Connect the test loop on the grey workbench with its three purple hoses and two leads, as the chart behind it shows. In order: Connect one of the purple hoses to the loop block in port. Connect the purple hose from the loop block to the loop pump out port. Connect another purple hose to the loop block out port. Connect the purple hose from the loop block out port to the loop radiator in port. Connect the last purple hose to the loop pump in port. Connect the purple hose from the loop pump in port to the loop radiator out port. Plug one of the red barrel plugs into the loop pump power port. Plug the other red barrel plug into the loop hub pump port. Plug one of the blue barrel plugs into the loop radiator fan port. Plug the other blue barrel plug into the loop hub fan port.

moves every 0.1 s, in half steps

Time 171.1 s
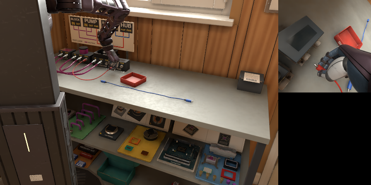C529 R460640584469594514586534462007t512528605i522547605m505547605r492536547l482535542e476547541

R499498498
hold
R504496507502500499500
R509494518504502498500i495484493
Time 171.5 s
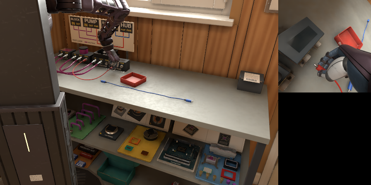C529 R460640585469594515586534462007t512528605i522547605m505547605r492536547l482535542e476547541

R510494524504504498500
R508496520
R507496517502502499500t507531485i492486493
R505498513
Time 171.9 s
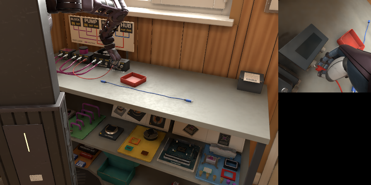C529 R462639589470594517586534461006t511528605i522545605m505547605r492536547l482535542e474548542

R504498512t510531485
Ri499487494
hold
hold
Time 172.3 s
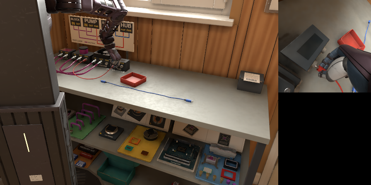C529 R462639590470594517586534461007t509528605i517546605m505547605r492536547l482535542e473548542

R498498492
R494498480t513532484
R490500472
R488500472t505531485i499483493m499489494
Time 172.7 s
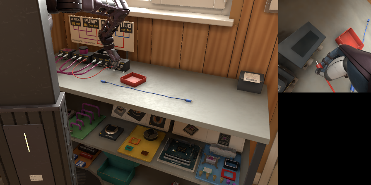C529 R461639586470594517586534461005t521530604i518550606m505543604r492536547l482535542e475547541

R490498480t500529486i499481492
Rt497528486i498478490m500494496
Rt496528486
hold
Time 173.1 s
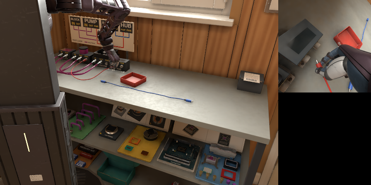C529 R460639585470594517586534461004t520530604i519551606m503543603r492536547l482535542e476546541

Rt496527487
hold
Rt495527487
hold
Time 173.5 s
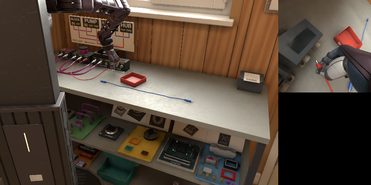C529 R460639585470594517586534461005t518530604i519551606m503545604r492536547l482535542e476546541

R502498504
R506498515
R507498521t497527486m502490494
R506498520
